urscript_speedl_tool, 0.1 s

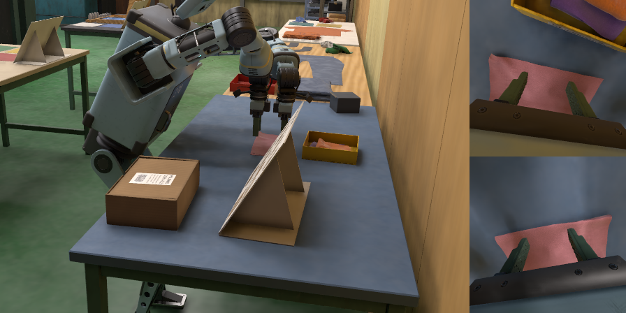R 104 606 1963, 0 100 -1, 15 1 99, 68. L 205 607 1950, 0 100 1, -14 1 -99, 68. Base. Camera 662, 1 34 94, 100 -3 0

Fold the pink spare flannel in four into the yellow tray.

speedl(in_tool([-0.001, 0.001, 0.045, 0.00, 0.00, 0.00]), a=5) # right
rq_move(97) # right
speedl(in_tool([0.000, 0.001, 0.045, 0.00, 0.00, 0.05]), a=5) # left
rq_move(97) # left
set_base([0.000, 0.000, 0.00])
